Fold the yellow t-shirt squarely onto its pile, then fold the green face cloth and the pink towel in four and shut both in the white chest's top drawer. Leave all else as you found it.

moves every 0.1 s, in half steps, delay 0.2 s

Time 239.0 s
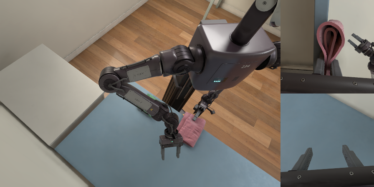C560 R561744293510574434401500485070e481661357 L616788364441500419500400500010e678705428

L500484500504500498500
L500480500
L500478500501500498500
L499476497504500498500
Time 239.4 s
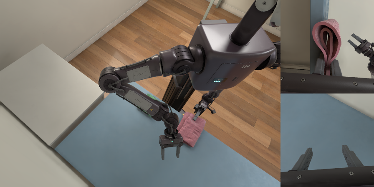C560 R561744293510574434401500485070e481661357 L616784363441502419499400498010e681702431

L498472496505500496500
L498470496509500493500
L498466496510500492500
L498462492510500492500
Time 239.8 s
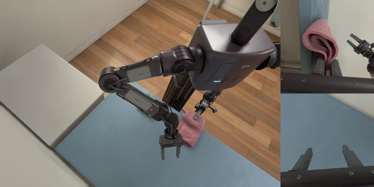C560 R561744293510574434401500485070e481661357 L615779362441508419496400494010e684697436

L495460488510500492500
L494458487510500492500
L495456485511500493500
L496456486511500493500e524472514
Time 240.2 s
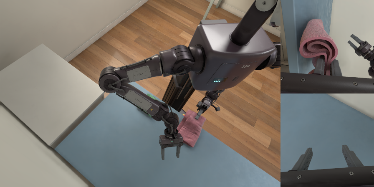C560 R561744293510574434401500485070e481661357 L614770360442517420490401487010e688691442

L496458486510500492500
R502498501 L496458486511500490500
L497456482512502491500
L497456482512504491500
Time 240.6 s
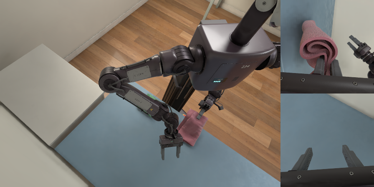C560 R561744293510574434401500485070e481661357 L613759356443528423483404478010e693685445

L498454480512506491500
L498452476512506491500
L499454474511506490500
L501454475511506490500
